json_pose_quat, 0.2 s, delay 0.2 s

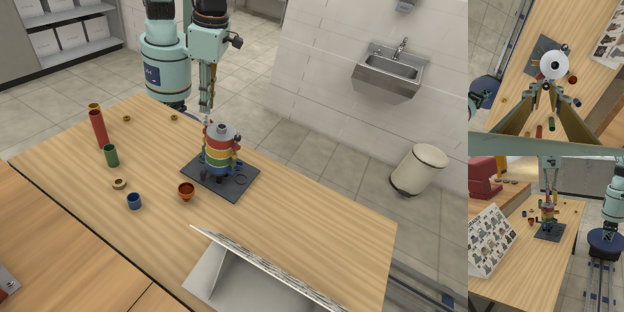R 557 706 307, 0 0 -100, 94 34 0, 21. Base. Camera 1126 1112 774, -64 -32 -70, -54 83 11
{"arm": {"position": [0.557, 0.706, 0.307], "rotation": [0.000, 0.576, 0.818, -0.001], "gripper": 0.021}, "base": [0.000, 0.000, 0.000]}

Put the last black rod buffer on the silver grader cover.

{"arm": {"position": [0.556, 0.706, 0.293], "gripper": 0.011}}
